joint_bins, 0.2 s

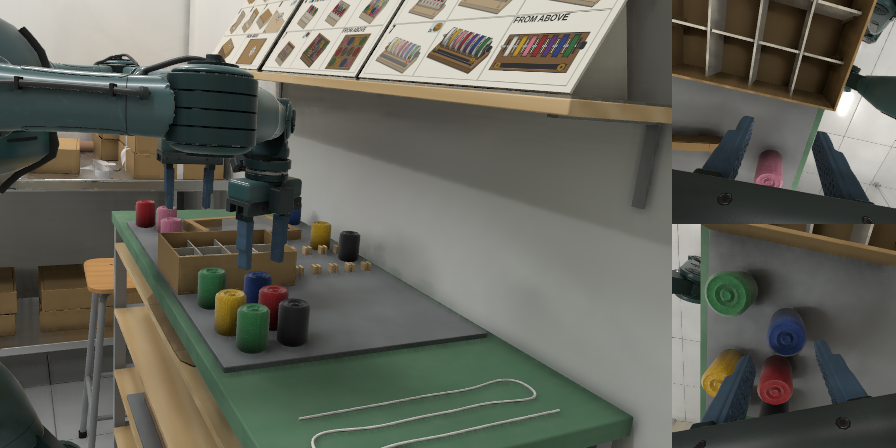R joints 92 23 -95 95 -88 85 -52, 456 -55 97, 0 0 -100, 84 55 0, 57. L joints 92 57 -90 125 -88 91 -12, 365 208 126, -1 0 -100, -98 -17 1, 57. Torso joints 386. Base. Camera 274 -961 369, 30 93 -22, 95 -29 9

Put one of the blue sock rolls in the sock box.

127 126 129 126 128 127 115 133 128 128 128 128 128 128 128 133 128 128 128 128
